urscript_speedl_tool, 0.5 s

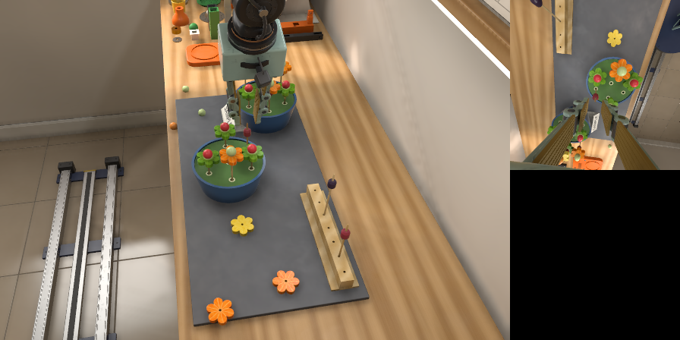R -13 645 822, -4 96 27, -99 0 -17, 34. Camera 1648, 1 71 70, 100 -1 0

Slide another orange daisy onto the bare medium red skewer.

speedl(in_tool([-0.002, -0.001, -0.006, 0.00, 0.00, 0.00]), a=5)
rq_move(206)
